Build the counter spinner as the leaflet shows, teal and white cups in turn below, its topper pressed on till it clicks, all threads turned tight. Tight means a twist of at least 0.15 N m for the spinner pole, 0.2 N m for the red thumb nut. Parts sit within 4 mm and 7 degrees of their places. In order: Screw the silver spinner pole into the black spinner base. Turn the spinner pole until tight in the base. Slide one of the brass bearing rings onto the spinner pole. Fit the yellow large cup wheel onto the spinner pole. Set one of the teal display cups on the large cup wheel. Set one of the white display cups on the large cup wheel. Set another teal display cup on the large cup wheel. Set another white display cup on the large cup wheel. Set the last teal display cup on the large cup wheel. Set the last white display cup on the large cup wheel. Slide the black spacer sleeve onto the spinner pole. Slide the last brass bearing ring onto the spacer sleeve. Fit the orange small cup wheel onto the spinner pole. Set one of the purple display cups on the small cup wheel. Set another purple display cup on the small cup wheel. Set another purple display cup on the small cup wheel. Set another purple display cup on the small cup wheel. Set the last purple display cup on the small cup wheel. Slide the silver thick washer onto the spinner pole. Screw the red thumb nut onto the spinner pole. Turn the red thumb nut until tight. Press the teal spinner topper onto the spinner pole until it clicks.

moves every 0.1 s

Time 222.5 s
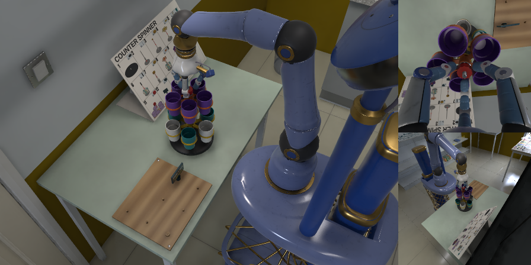C553 R490723467500600499412500452036t500474647i522513647m477513647e554641422

R500500500500438500500
R501499500501438500500
R500500500501438500500
R500500500501439500500
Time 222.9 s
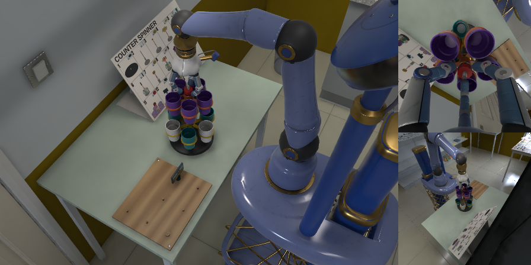C553 R490723467500600500483500401036t500474647i522513647m477513647e555641422

R500500500500439500500
R500499500500442500500
R500500500500463500500
R500500500500486500500
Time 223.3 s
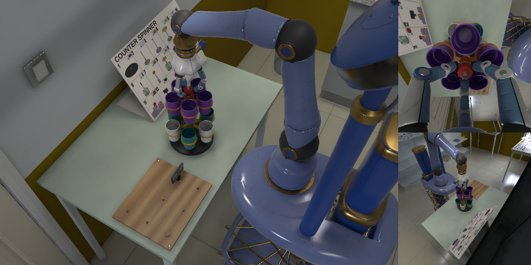C553 R490723467500600499547500412036t500474647i522513647m477513647e555641422

hold
hold
Rt500504500i497499500m503498500
Rt500506500i496498500m505497500
Rt500506500i496498500
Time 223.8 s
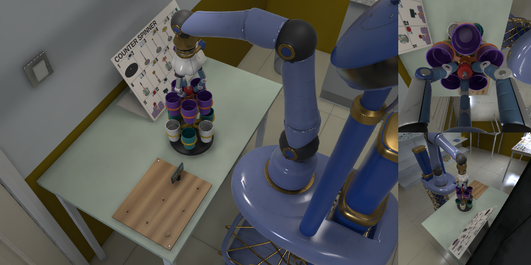C553 R490723467500600499547500412031t500477647i520512647m479512647e555641422

Rt500506500i496497500m505497500
Rt500503499i497498499m503498499
Rt500507496i491495495m509495495
Rt500512494i485491492m515491492
Rt500514494i483490491m517490491
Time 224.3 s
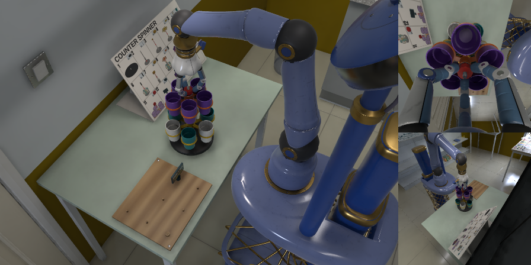C553 R490723467500600499547499412025t500480646i518510646m482510646e555641422

R500499500500504500500t500513494
R500499500500524500500
R501499500500547500500
R501499500500559500500i484491491
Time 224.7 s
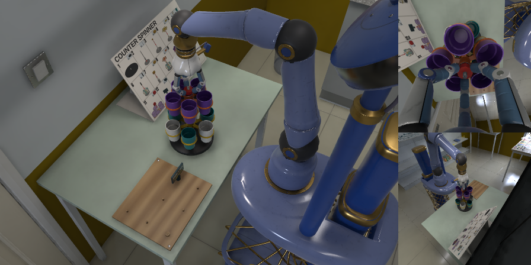C553 R490723467500600500515500401024t500481646i518510646m483510646e555641422

R500499500500562500500
R500499500500562500500
R500499500499562500500
R500499500499562500500
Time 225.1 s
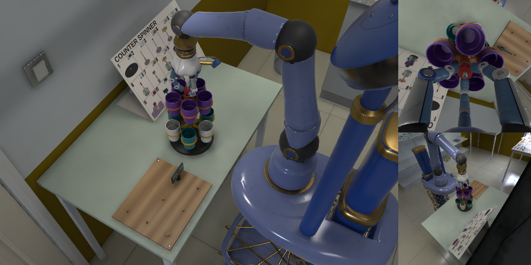C553 R490724467500600500432500426024t500481646i518510646m483510646e555641422

R500499500500562500500
R500499499500562500500
R500499500500562500500
R500499500499562500500
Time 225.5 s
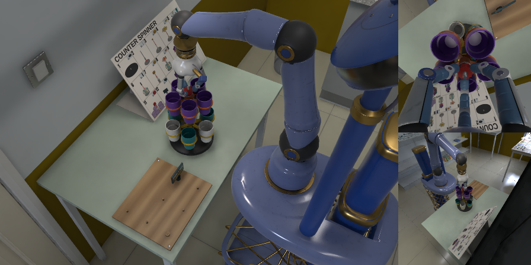C553 R490724467500600500400500507024t500480646i518510646m483510646e554641421

R500499500499562500500
R500499500500562500500
R500499500500562500500
R500499500500562501500i484492492m515491492
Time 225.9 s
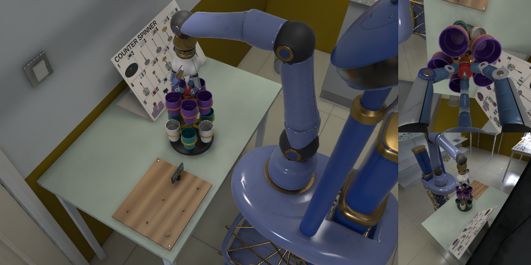C553 R490724467500600500443500582024t500480646i518510646m483510646e554641421

R500499500500562501500
R500499500500562500500
R500499500500562500500
R500499501500562500500
